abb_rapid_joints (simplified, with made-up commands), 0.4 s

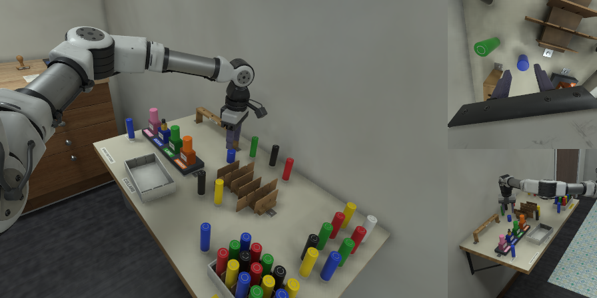R joints -52 103 104 81 75 79 -141, 820 133 80, 0 0 -100, -90 -43 0, 47. Torso joints 650. Base. Camera 323 -357 521, 57 60 -56, 76 -65 7
MoveAbsJ [-51.9,103.0,103.7,80.7,74.9,78.9,-141.1], v10, fine, tool0;
g_MoveTo 47.3;
Set_torso [650.3];
Set_base [0.0,0.0,0.0];

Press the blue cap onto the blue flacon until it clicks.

MoveAbsJ [-51.9,100.9,105.5,81.1,76.7,76.6,-141.6], v80, fine, tool0;
